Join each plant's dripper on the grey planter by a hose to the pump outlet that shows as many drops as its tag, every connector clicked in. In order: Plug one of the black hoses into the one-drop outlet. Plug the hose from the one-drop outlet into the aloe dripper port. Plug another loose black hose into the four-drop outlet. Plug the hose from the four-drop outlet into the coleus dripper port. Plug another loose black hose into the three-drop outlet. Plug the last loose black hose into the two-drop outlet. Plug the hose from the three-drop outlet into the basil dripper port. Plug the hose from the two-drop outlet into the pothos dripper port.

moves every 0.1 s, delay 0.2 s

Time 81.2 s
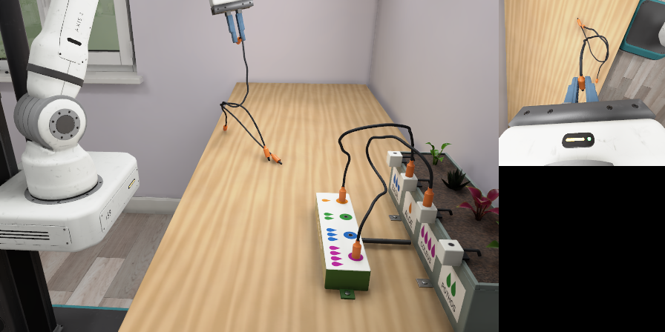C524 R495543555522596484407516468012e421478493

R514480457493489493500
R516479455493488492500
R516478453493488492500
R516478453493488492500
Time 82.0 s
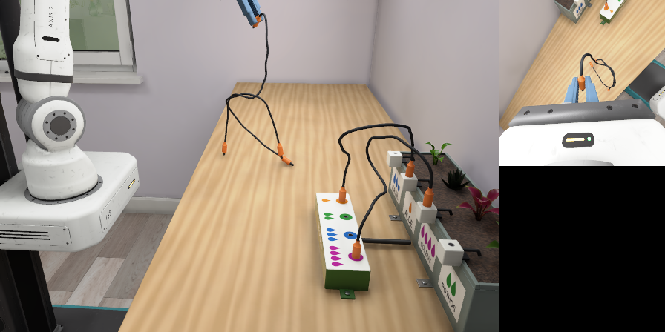C524 R508525517548585479428525435012e406471472

R507489479497494495500
R505493487498496497500
R503497494499498499500
hold
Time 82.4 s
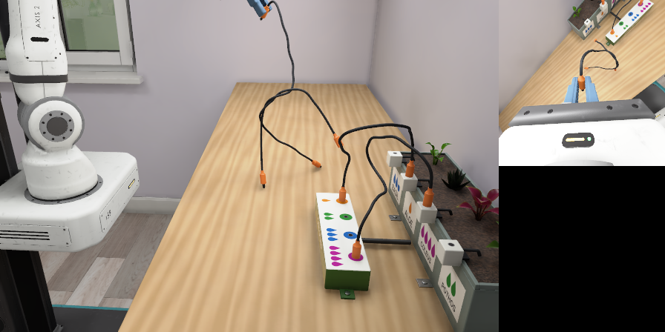C524 R511520507556580480437526427012e401470467

hold
hold
hold
hold
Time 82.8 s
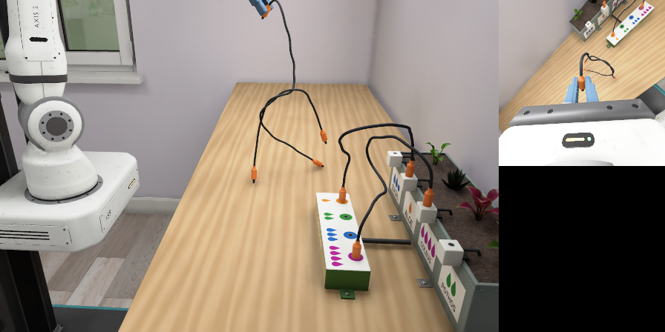C524 R512520507556580480437526427012e400470467

hold
hold
hold
hold
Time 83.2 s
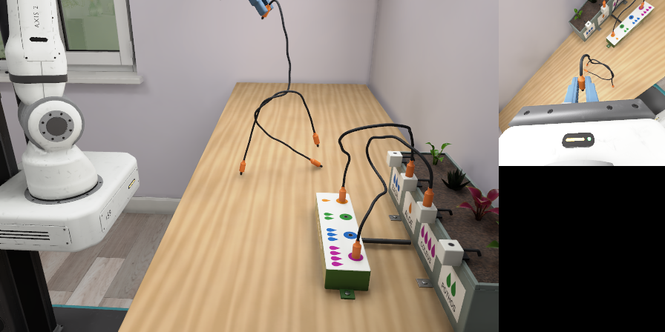C524 R512520507556580480437526427012e400470467

hold
hold
hold
hold
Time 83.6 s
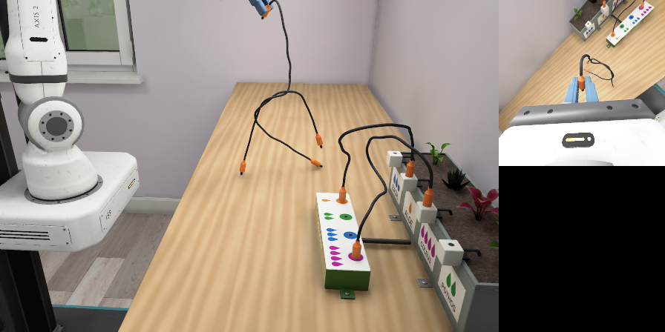C524 R512520507556580480437526427012e400470467

hold
hold
hold
hold
